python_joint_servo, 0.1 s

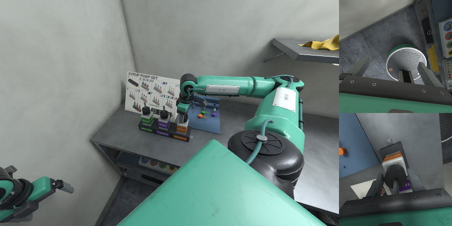R joints 68 84 -69 130 -92 90 -158, 402 -392 169, 0 1 -100, -41 91 1, 56. L joints 53 53 -59 129 73 -103 68, 437 232 119, 0 0 -100, 0 -100 0, 110. Torso joints 675. Base. Head -40 44. Camera 117 -53 630, 55 -46 -70, -64 -77 0
right.servo_j([1.180, 1.466, -1.212, 2.277, -1.614, 1.568, -2.759])
right.gripper.move(0.056)
left.servo_j([0.931, 0.929, -1.036, 2.247, 1.277, -1.796, 1.184])
left.gripper.move(0.110)
torso.move(0.675)
base.move(0.000, 0.000, 0.000)
head.move(-0.690, 0.771)

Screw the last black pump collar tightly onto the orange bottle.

right.servo_j([1.180, 1.465, -1.212, 2.281, -1.621, 1.568, -2.755])
right.gripper.move(0.042)
